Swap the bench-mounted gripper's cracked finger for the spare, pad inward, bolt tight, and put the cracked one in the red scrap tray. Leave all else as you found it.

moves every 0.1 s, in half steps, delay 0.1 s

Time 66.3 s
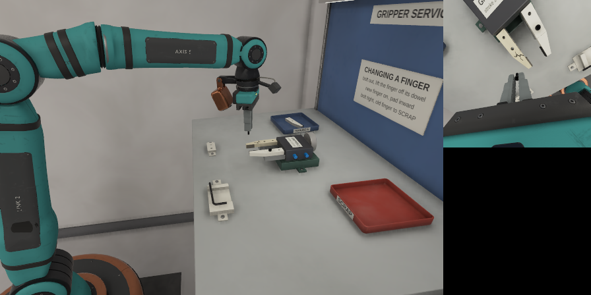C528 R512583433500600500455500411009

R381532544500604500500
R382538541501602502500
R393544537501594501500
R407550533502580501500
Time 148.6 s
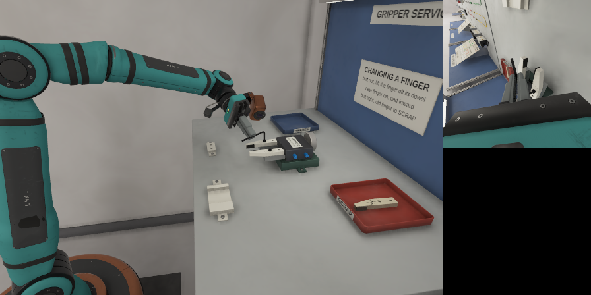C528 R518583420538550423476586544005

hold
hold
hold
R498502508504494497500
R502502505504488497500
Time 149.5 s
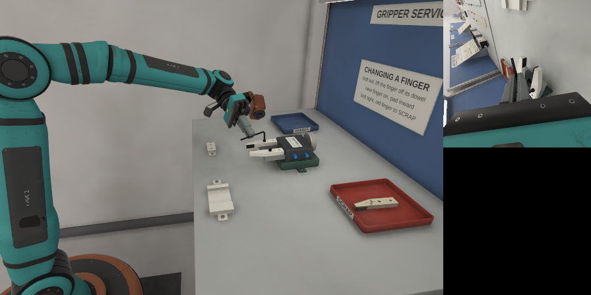C528 R518583420543551426474586543004

R506502494503484499500
hold
hold
hold
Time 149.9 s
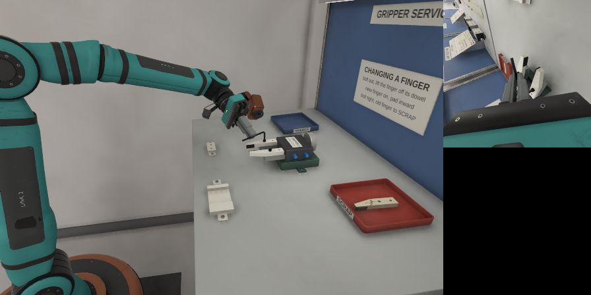C528 R519583419548551429471586542004

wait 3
R500496500498500499500
R500490500497500500500
R499484502
R498478499501500498500
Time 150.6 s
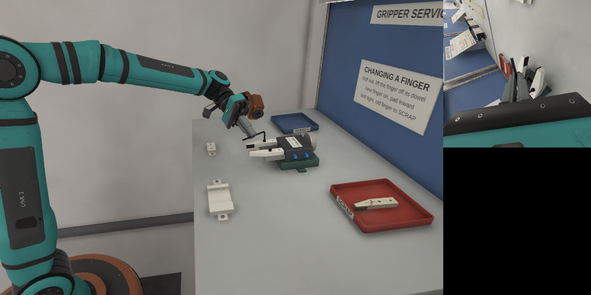C528 R519582420548551428470586541004

R493474493510504493500
R486472482520508485500
R477478470536516476500
R468486460550524467500
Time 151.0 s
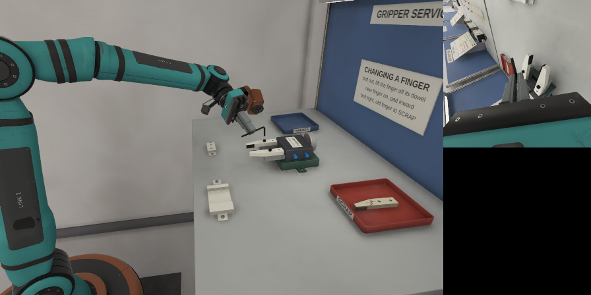C528 R518578418549554431477584550004

R461498449565534459500
R455506442576540456500
R451514438583546456500
R449518437587550457500
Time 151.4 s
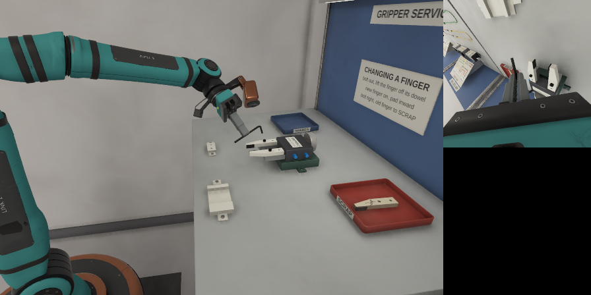C528 R511578409550567445508560579004

R448524437587554461500
R447528439587556464500
R447532438587558471500
R447534439589560475500
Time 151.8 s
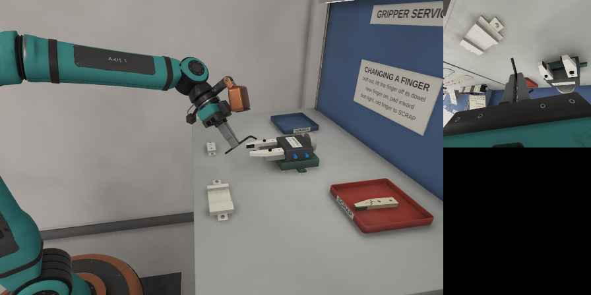C528 R503582399551578465543513590004

R447536439588562480500
R446538439588564484500
R447542439585566489500
R449546441584566493500
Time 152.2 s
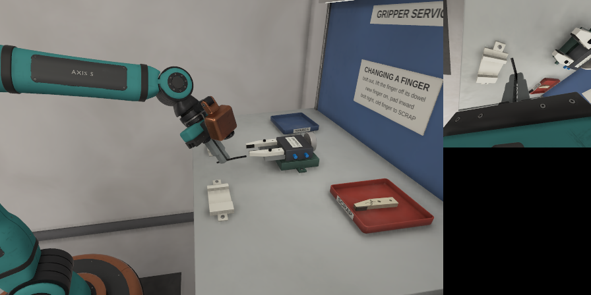C528 R495588390551585487570468564004

R453550445578562498500
R457552450569554500500
R466554462553542503500
R476554474537528503500
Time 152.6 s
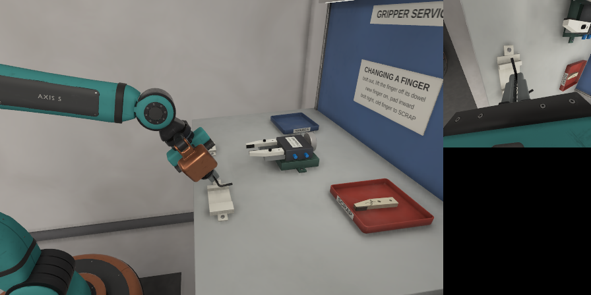C528 R488596382551586506583449522004

R486546484520516503500
R493534493
hold
R498510500
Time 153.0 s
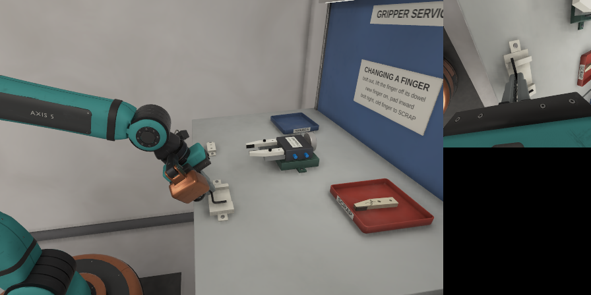C528 R487602380550586511585449512004

hold
hold
hold
R498500500500500500510
R498500500500500500509
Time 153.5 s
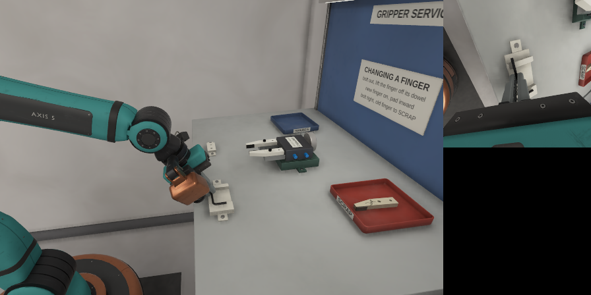C528 R487603380550586510585449512004

hold
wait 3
R492490497
R486480496
R480470495
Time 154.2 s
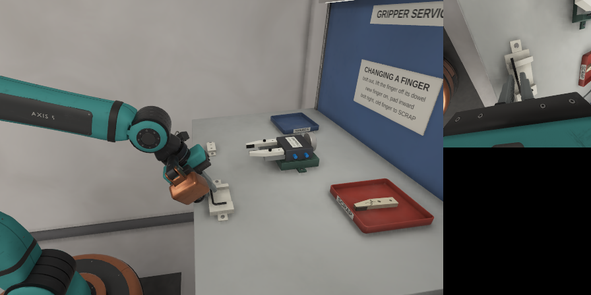C528 R486602380550586510585449512013

R480470495
R484478498
hold
R496496499
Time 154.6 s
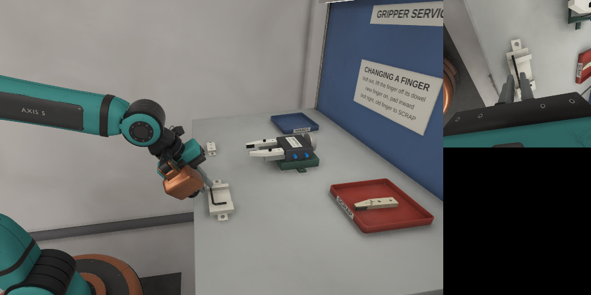C528 R484598379550586510585449512013

hold
hold
hold
R492486497499494496540
R484466496493488493540
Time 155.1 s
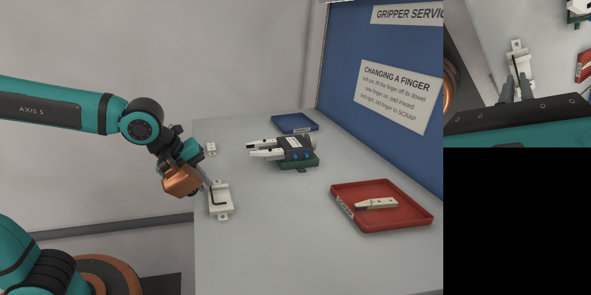C528 R483597379550586511585449512013

R477432495482472483540
R471406493469456477540
R469390493461446471526
R471388493457446471500
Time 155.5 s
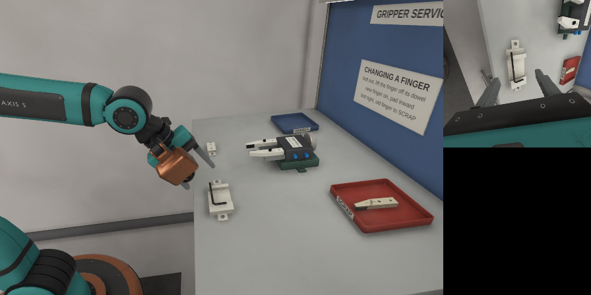C528 R479584378557582510575444535080

R477404493465458477500
R483430494476472485500
R488460496489486491500
R494480497496494496500
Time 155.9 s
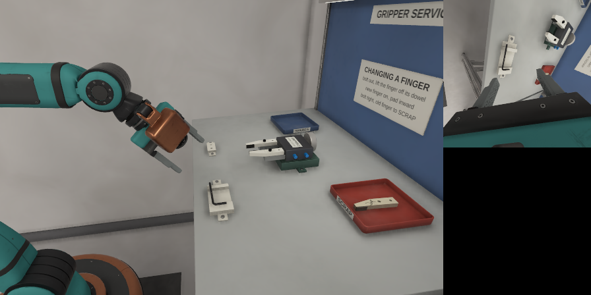C528 R476571377563577509559444558080

hold
hold
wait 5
R499504499
hold
